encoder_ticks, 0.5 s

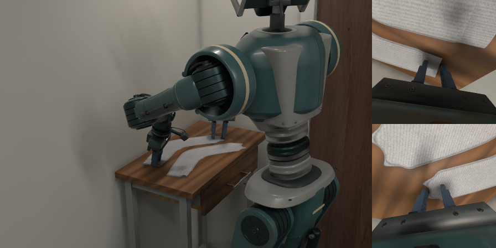R joints 43 42 -52 66 63 -74 47, 524 -348 815, 7 10 -99, 54 83 12, 32. L joints 64 3 -96 59 55 -63 92, 542 -16 817, 29 -1 -96, -40 91 -13, 31. Torso joints 480. Base. Camera -692 1090 1590, 65 -67 -36, -72 -69 -3
2538,2530,1458,2795,2769,1209,2582,32,2781,2080,954,2721,2676,1329,3095,31,480,0,0,2048

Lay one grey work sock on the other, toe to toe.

2548,2507,1453,2776,2760,1210,2587,0,2776,2044,959,2666,2680,1338,3075,0,479,0,0,2048
